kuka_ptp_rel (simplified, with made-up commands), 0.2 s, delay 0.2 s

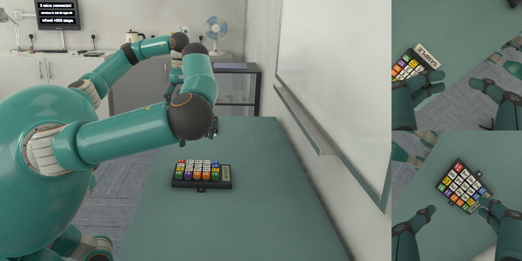R joints 136 59 -66 107 -68 103 -128, 452 -82 146, 1 0 -100, 86 50 1, 81, tips 0 -49 145, 12 49 146, -12 49 147. L joints 141 87 -79 113 -65 101 -90, 457 247 149, 0 0 -100, -86 -51 -1, 39, tips 0 29 130, 12 -27 131, -12 -27 131. Torso joints 272. Base. Camera 273 -996 512, 18 92 -35, 98 -19 0

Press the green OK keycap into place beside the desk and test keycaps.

R: PTP_REL {A1 0.68, A2 -0.09, A3 -0.97, A4 -0.86, A5 0.16, A6 -0.31, A7 -0.81}
R: GRIP(79.5)
L: GRIP(38.4)
